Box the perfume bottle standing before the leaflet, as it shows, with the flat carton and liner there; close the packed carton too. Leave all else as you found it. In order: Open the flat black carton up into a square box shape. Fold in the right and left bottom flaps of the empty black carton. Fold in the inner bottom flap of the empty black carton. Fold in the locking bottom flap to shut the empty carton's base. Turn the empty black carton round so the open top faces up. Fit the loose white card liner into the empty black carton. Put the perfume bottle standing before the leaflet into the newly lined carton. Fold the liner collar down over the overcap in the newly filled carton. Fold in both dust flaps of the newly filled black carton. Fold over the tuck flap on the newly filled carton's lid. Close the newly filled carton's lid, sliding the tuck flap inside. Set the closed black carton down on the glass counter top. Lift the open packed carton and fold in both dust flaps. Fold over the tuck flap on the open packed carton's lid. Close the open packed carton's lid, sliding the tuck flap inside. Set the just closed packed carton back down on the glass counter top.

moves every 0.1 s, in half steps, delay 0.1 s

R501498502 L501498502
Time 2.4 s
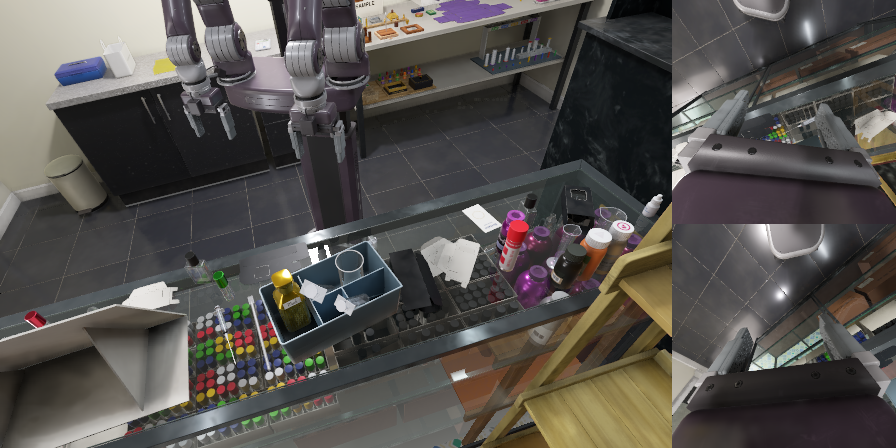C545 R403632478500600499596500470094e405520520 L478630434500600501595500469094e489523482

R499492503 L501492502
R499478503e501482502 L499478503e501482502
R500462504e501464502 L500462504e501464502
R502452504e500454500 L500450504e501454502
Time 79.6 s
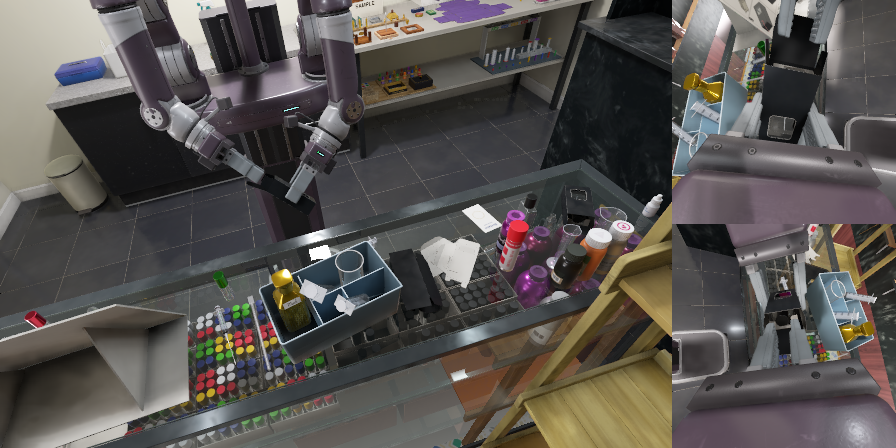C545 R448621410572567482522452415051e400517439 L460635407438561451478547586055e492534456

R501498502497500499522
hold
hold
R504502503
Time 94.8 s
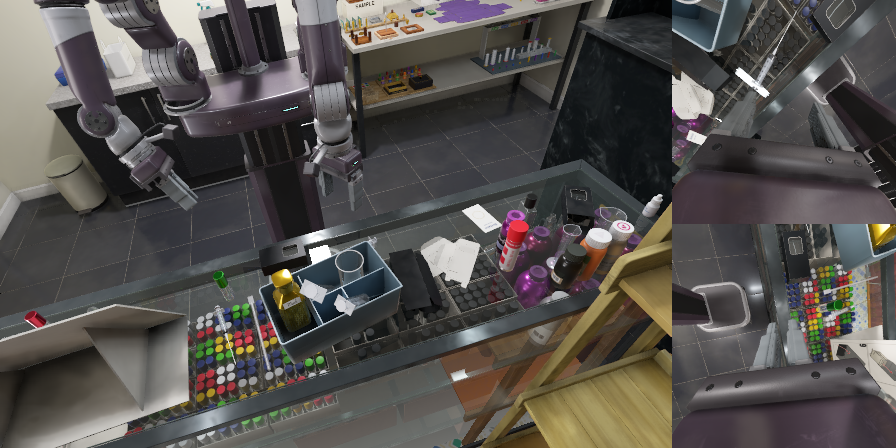C545 R409628400545589488524475406015e386515437 L495638407499600499422500563074e491523447

L618480545501474497500
L616482546502476499500
L616484546502478499500
L618484545501478497500
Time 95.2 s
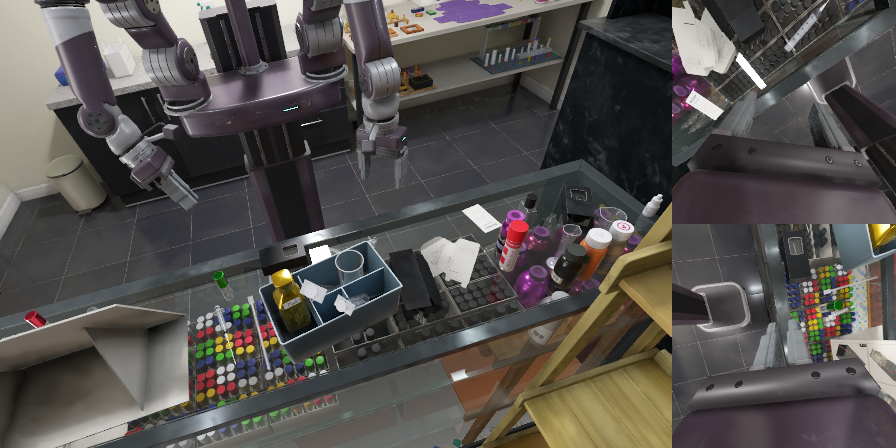C545 R409628400545589488524475406015e386515437 L519634415499600499413499548074e504520454

L618486545501480497500
L607488542501484497500
R499498503 L588492536501488497500
L559494524501492497500
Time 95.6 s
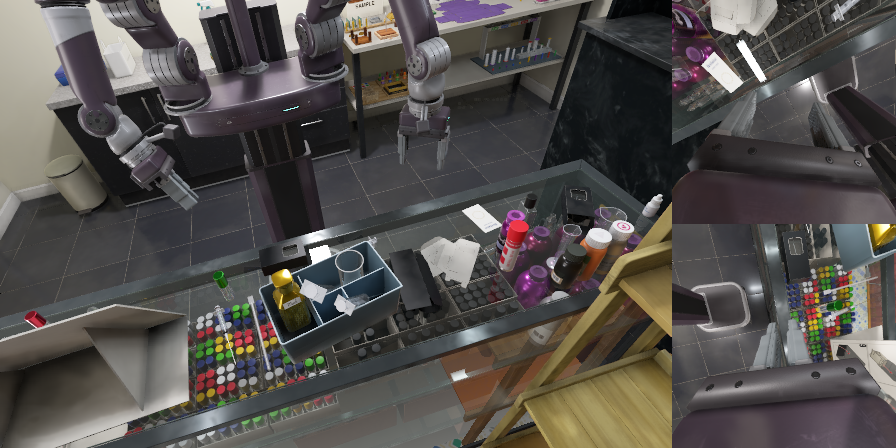C545 R409627400545589488524475406015e386515437 L540632423499600499407500538074e515521460

L529496512
hold
L499498503
hold
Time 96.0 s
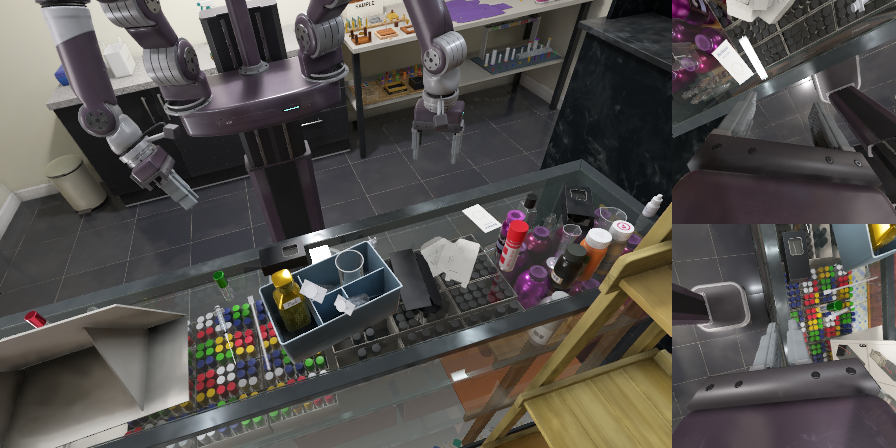C545 R409627400544589488524475406015e386515437 L544632424500600500407500536074e516521460

hold
hold
L500498500
L499498498
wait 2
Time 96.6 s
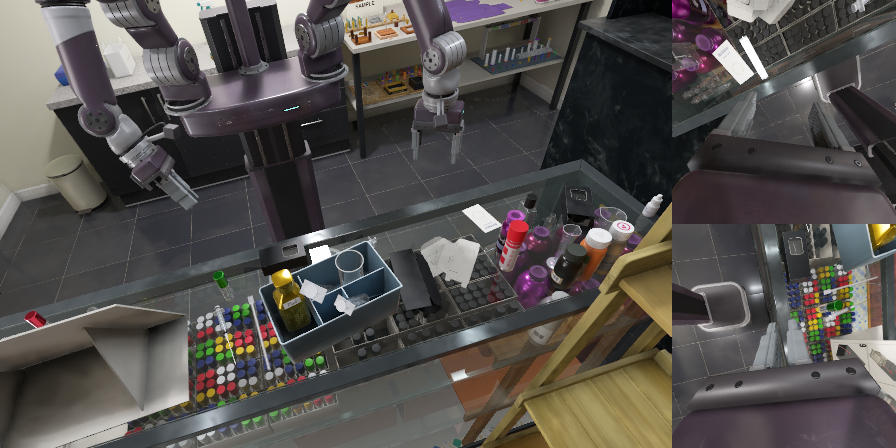C545 R409627400544589488524475406015e386515437 L544632424500600500407500536074e516521460

hold
B500502500
B501509500
B502520500
B502532500
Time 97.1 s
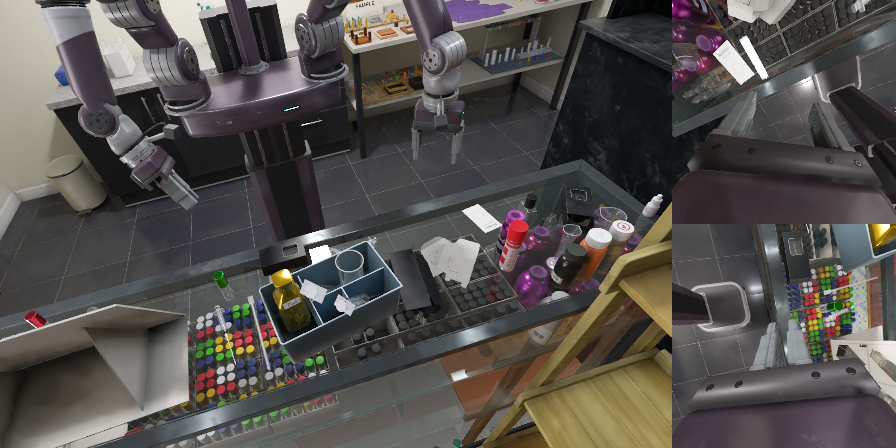C545 R410628400545589488524475406015e389515438 L545631424501600500407501536074e520521461

B503542501
B504551501
B505559501
B505564501
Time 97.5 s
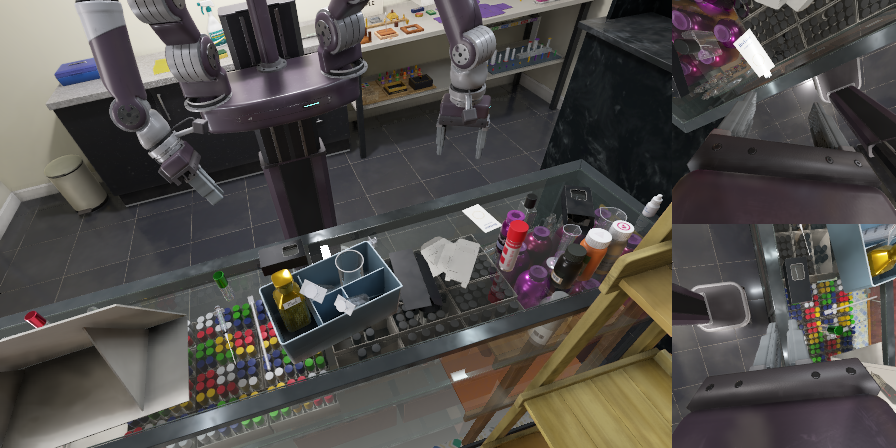C545 R430627403545589488524475406015e410515441 L564632428500600500407500536074e540521464

B505567501
B505567501
B505567501
B505564501
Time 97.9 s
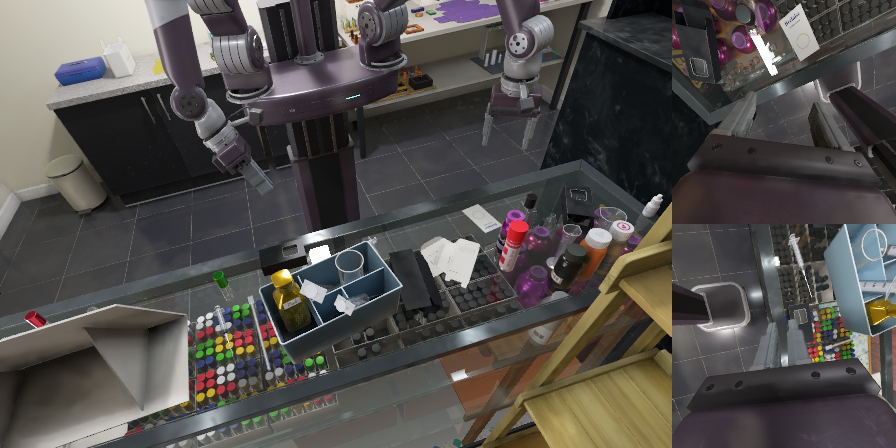C545 R458627408545589488525475406015e437515446 L592632433500600500407500536074e568521470

B504559500
B504552500
B503543501
B503533501
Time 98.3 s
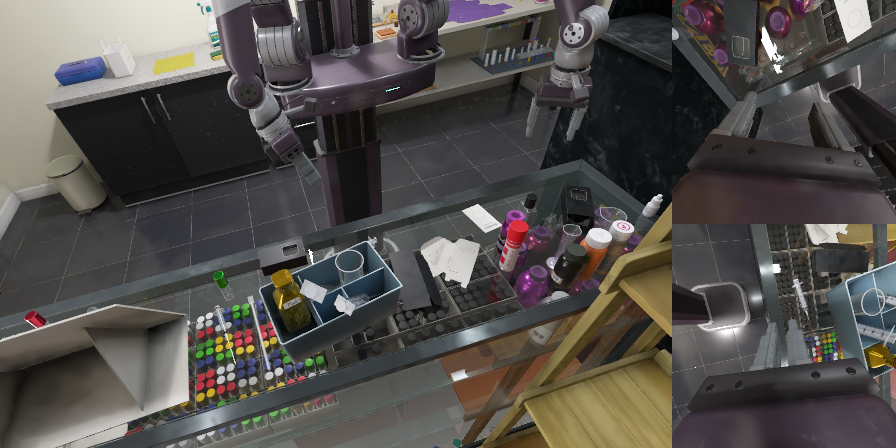C545 R482627412544589488525475406015e459515450 L617632437500600500407500536074e590521474

B502521500
B501510500
hold
hold
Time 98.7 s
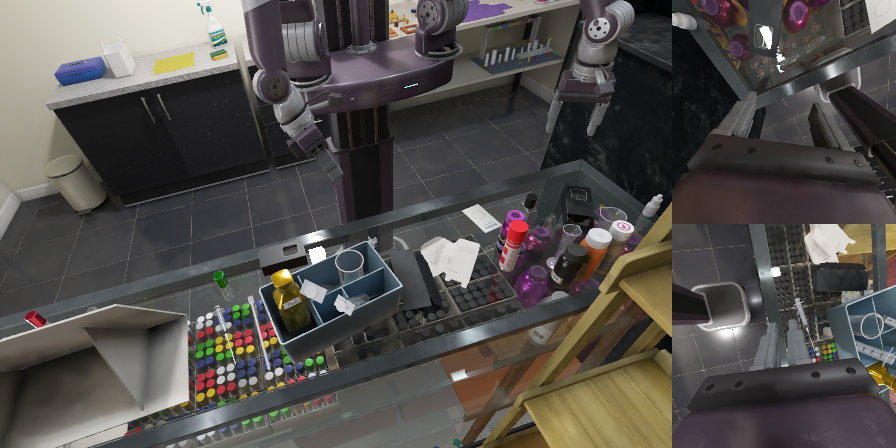C545 R489627413544589488525475406015e465515450 L624632439500600500407500536074e595521475

hold
hold
hold
L513518486500500500497
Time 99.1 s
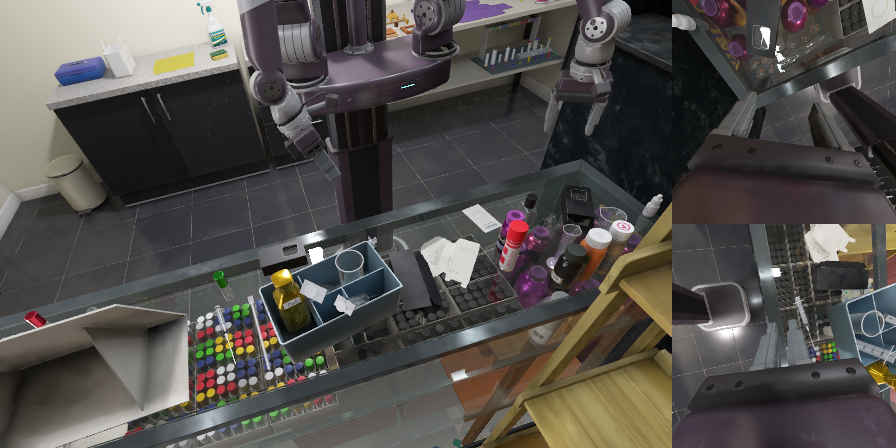C545 R488627413545589489525475406015e465515450 L623632439500600500407500536074e596521475

L519538468
L526560446
L527574430500502500500
L521582422
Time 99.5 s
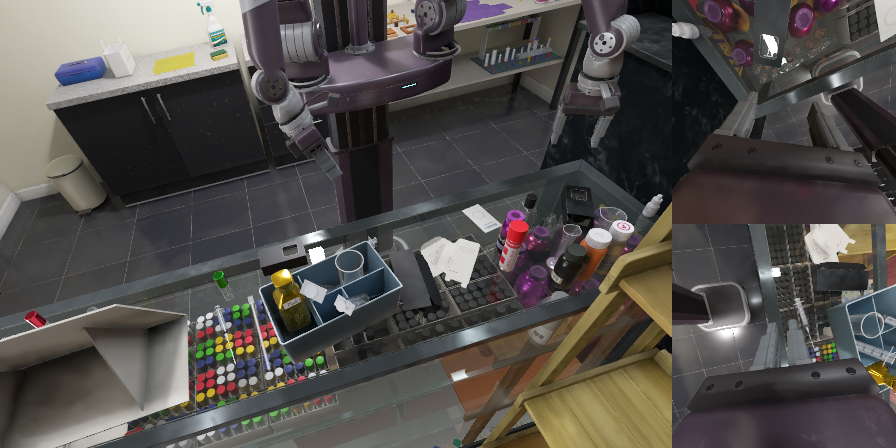C545 R489627413545589488525475406015e465515450 L628641431500600501407500536071e601533465

L511580420
L498566431
L491546448
L491524473
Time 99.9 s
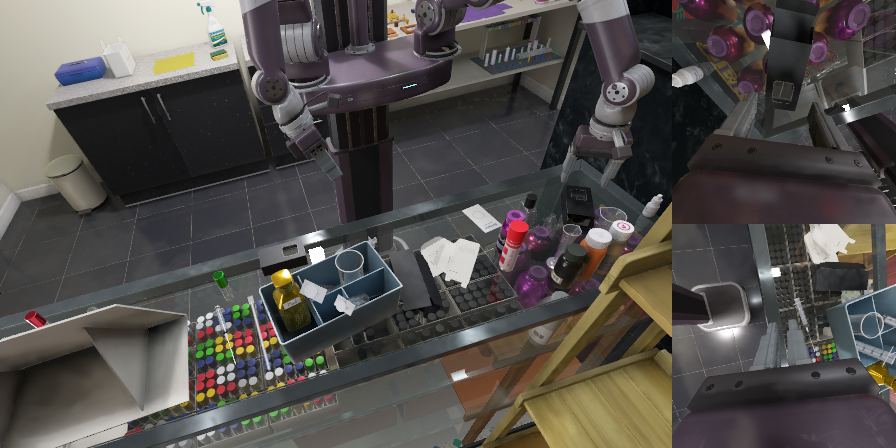C545 R489627413544589489525475406015e465515451 L629657415499600501407499536071e603550455

L495506491
hold
hold
L498508501
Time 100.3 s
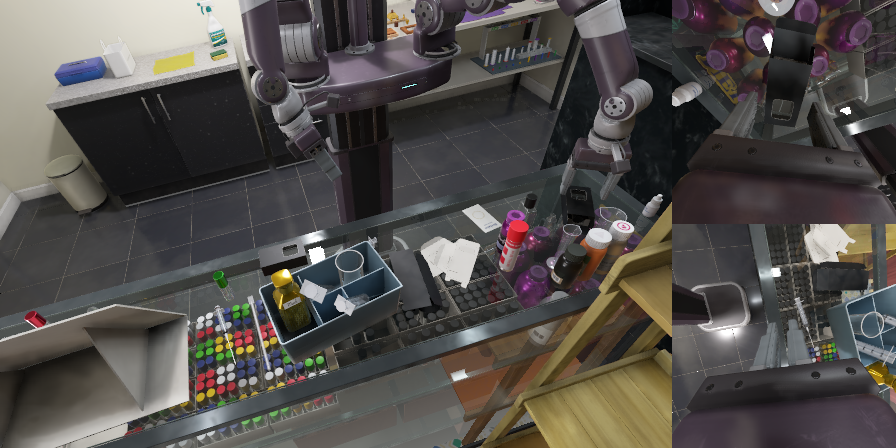C545 R489627413545589488525475406015e465515451 L629658413500600501407500536071e603551454

L496520500498498501500
L496536500
L497544499
L498540501
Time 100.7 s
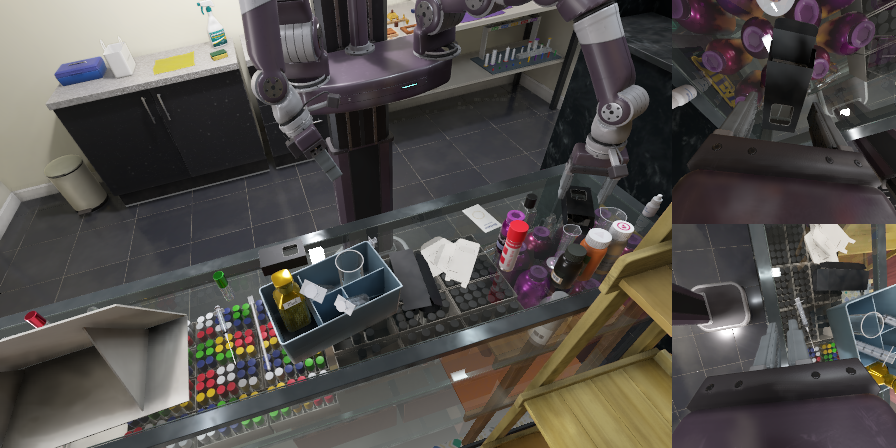C545 R489627413545589489525475406015e465515451 L628664412499600500407499536071e604557453

L499526503
L499512503
hold
hold
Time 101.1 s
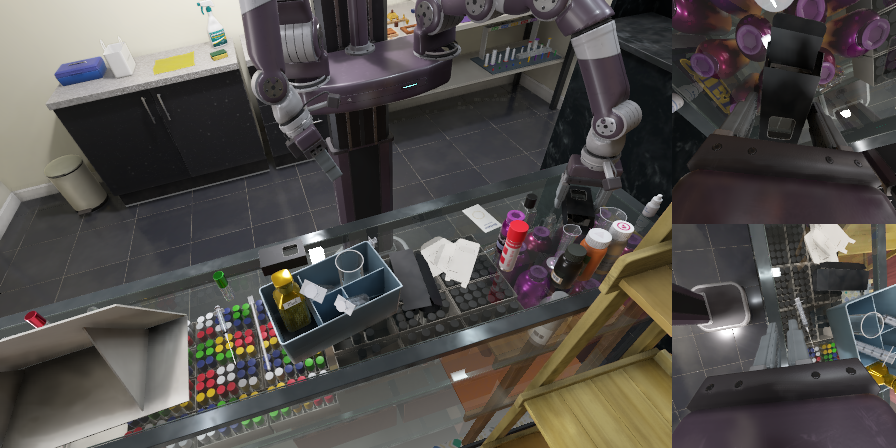C545 R489627413545589489525475406015e465515451 L628669412499600500407500536071e604560452

L499496503500500500480
hold
hold
L498498501
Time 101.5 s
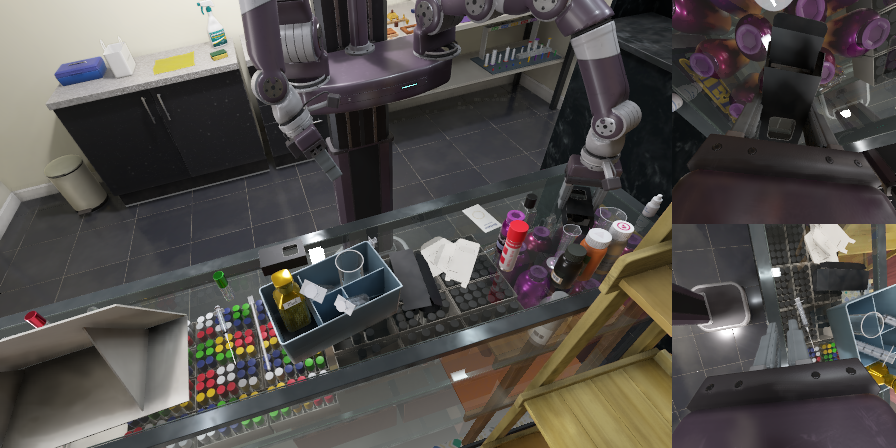C545 R489627413545589489525475406015e465515451 L628669412499600500407499536055e604560452

hold
hold
hold
L499498503
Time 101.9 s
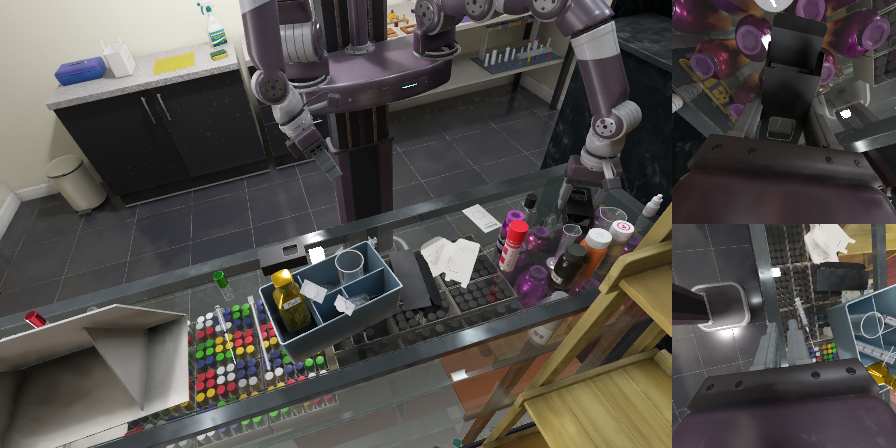C545 R489627413545589489525475406015e465515451 L628669412499600500407500536055e604560452

R499498503500500500540 L500494504
R504490507499500498540 L501474511
R511480512499500498535 L499448521496504502500
R519468519496498497500 L491422539489520510500
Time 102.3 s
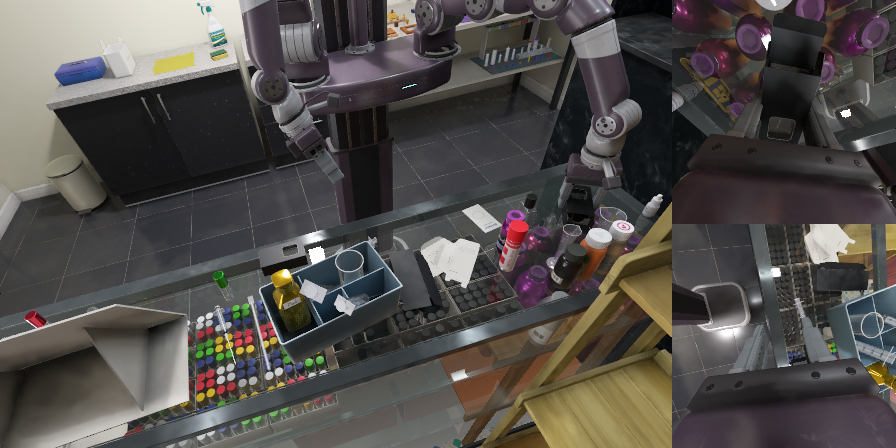C545 R489626414545588488525475406058e466513453 L628666413499600499407500536055e604554454

R523460524495498496500 L477408557480538522500
R527456527495498496500 L460412566467556528500
R529458526497498495500 L442426570458564533500
R530460523497498495500 L420442563454564528500
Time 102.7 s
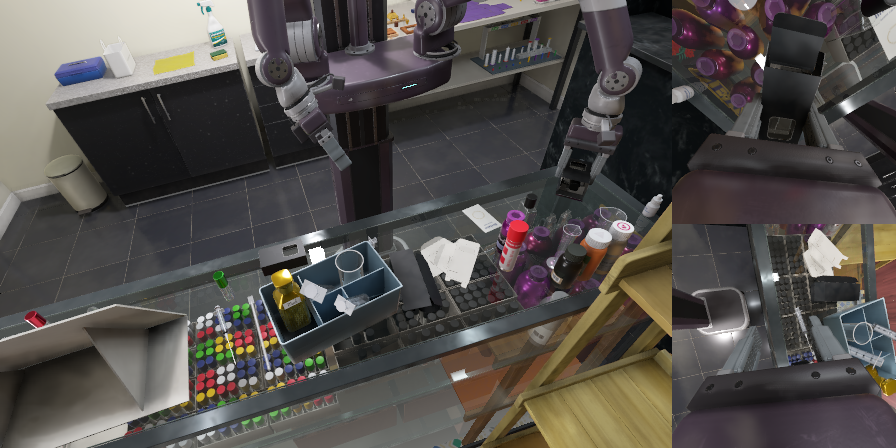C545 R495618418547587486525472407068e468508462 L622649425483597484422496562055e606536468

R532462519496498493500 L401452553452560525500
R532464519496498493500 L386462536454552519500
R533466521496498493500 L378470520456544516500
R538468521494498492500 L376478503461536511500
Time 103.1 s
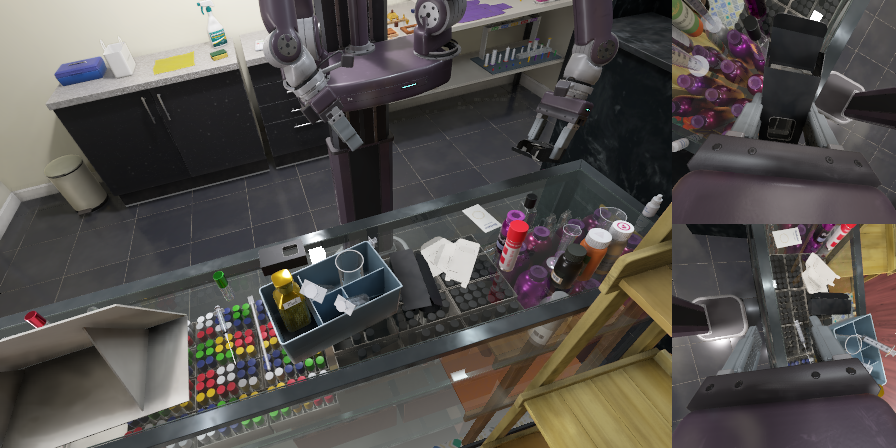C545 R502611423551585485525468409068e471505471 L602640434459584466451511587055e605529475

R541472519494498492500 L375482492464530509500
R545478517493496490500 L376484482468524507500e463502472
R548486516493496490500 L377486475472520507500e458504461
R550496510492496488500 L378488468474516507500
